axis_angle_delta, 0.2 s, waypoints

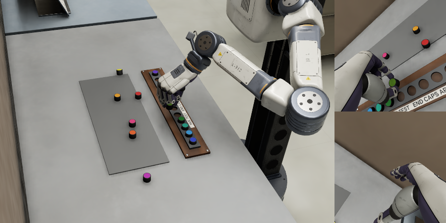R 626 -94 336, 0 0 -100, 100 0 0, 96, tips 15 -12 123, 21 106 124, 4 106 125, -13 107 122, -28 104 102. L 446 214 58, 0 0 -100, -100 1 0, 8, tips 15 -30 124, 15 -61 125, 7 -44 65, -10 -41 57, -22 -41 52. Camera 842 1191 887, -29 -72 -63, -94 33 5

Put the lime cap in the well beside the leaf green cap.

right position: 0.0 0.0 0.0
left position: -2.1 1.0 -1.0; rotation: -0.03 0.99 -0.11 0.4; gripper: 0.0; thumb: 0.1 -0.8 -0.2; index: 0.1 0.6 -0.2; middle: 0.0 -0.1 -0.2; ring: 0.0 0.0 0.0; little: 0.0 0.0 -0.1
